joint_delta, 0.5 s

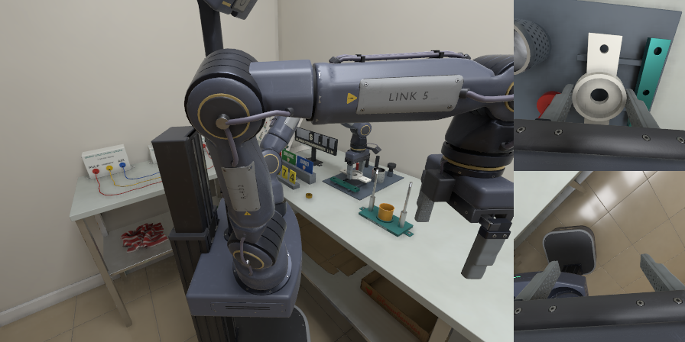R joints 18 -2 17 92 -19 89 0, 365 -315 314, 0 0 -100, 0 -100 0, 110. L joints 24 33 -1 87 -22 53 -67, 475 421 53, 0 -1 -100, -82 -58 0, 67. Torso joints 523. Base. Camera 110 -622 588, -8 90 -43, 100 6 -6

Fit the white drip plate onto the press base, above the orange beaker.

R500501500500500500500500 L439404520450512664520494 B500500500
